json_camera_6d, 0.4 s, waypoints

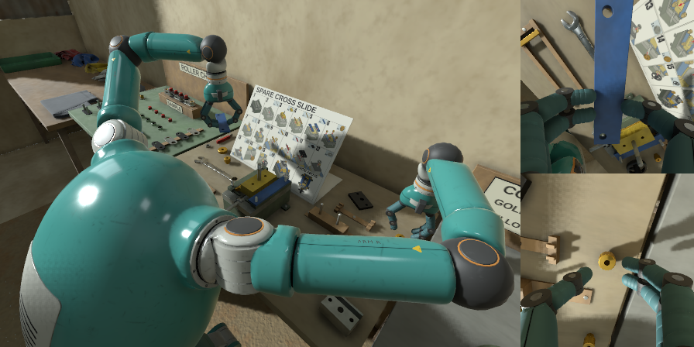R 400 153 725, -2 80 61, 87 31 -38, 35, tips 0 -27 146, 12 25 146, -12 25 146. L -125 -160 871, 1 77 64, 97 -15 17, 26, tips 0 24 130, 12 -20 130, -12 -20 130. Base. Camera 1453, 2 -79 -61
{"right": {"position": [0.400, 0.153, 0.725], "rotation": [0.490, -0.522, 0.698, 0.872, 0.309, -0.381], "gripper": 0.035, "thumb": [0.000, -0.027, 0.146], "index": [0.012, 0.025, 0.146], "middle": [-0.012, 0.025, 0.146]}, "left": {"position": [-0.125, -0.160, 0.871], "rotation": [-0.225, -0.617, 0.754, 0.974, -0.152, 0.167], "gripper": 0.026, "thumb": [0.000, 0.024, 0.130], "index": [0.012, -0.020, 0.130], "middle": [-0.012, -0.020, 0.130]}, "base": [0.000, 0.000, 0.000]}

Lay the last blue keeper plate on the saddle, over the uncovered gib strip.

{"right": {"position": [0.400, 0.154, 0.725], "rotation": [0.490, -0.522, 0.698, 0.872, 0.309, -0.380], "gripper": 0.035, "thumb": [0.000, -0.027, 0.146], "index": [0.012, 0.025, 0.146], "middle": [-0.012, 0.025, 0.146]}, "left": {"position": [-0.074, -0.084, 0.799], "rotation": [0.469, -0.574, 0.672, 0.883, 0.288, -0.371], "gripper": 0.011, "thumb": [0.000, 0.005, 0.118], "index": [0.012, -0.006, 0.123], "middle": [-0.012, -0.006, 0.123]}, "base": [0.000, 0.000, 0.000]}
